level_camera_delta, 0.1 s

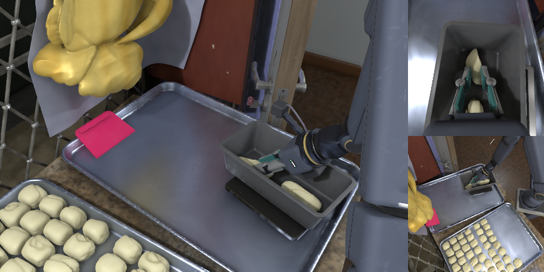R 147 547 536, -50 76 41, 63 0 78, 20. Camera 600, 3 66 75, 100 -5 0

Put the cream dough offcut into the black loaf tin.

R500504500500501500516
